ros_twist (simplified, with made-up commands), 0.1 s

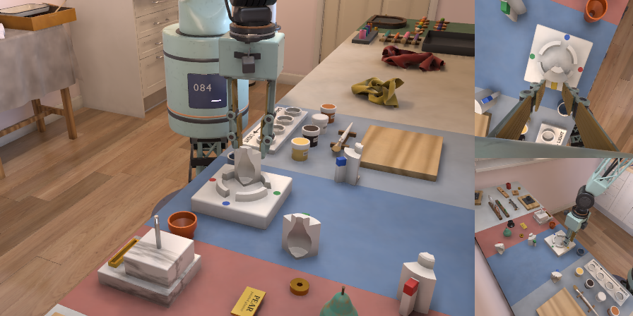R 660 97 108, 0 0 -100, -31 -95 0, 44. Base. Camera 1586 12 558, -89 5 -46, 6 100 0

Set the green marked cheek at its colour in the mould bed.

twist: {linear: {x: 0.004, y: -0.001, z: 0.104}, angular: {x: 0.00, y: 0.00, z: 0.00}}
gripper: {position: 0.044}
cmd_vel: {linear: {x: 0.000, y: 0.000}, angular: {z: 0.00}}
